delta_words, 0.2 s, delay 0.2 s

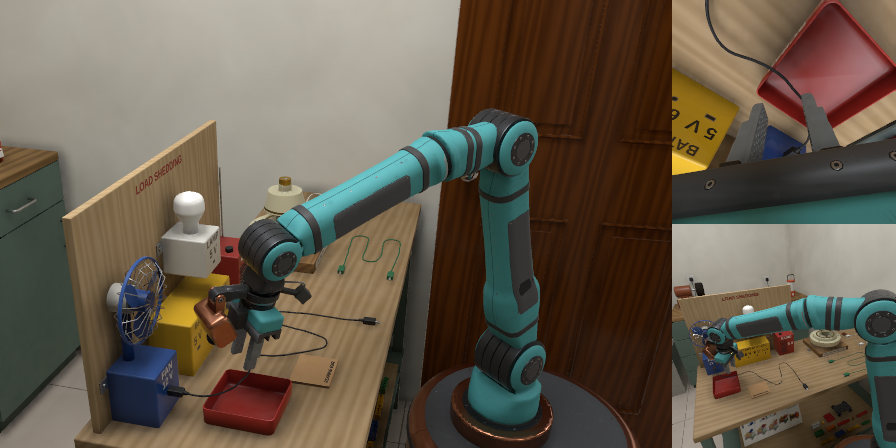R -143 702 996, -22 97 5, 59 17 -79, 36. Camera 792, 1 40 92, 100 -3 0

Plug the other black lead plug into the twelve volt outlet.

R right 88 down 6 away 104 ccw 43 tipright 17
